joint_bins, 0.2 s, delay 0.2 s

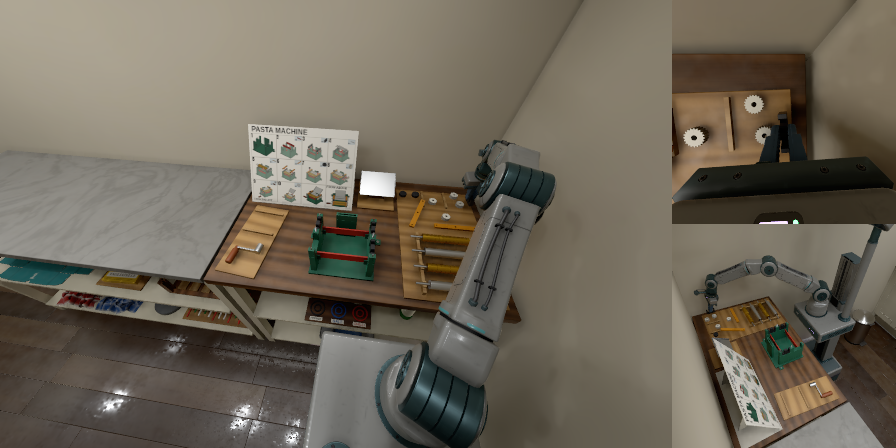R joints 23 57 2 55 -4 54 -24, 739 -276 58, 22 -11 -97, 6 -99 12, 11. Torso joints 508. Base. Camera 1 161 656, 65 9 -75, 14 -99 0

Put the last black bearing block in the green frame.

120 104 127 158 128 122 139 0 128 128 128 128
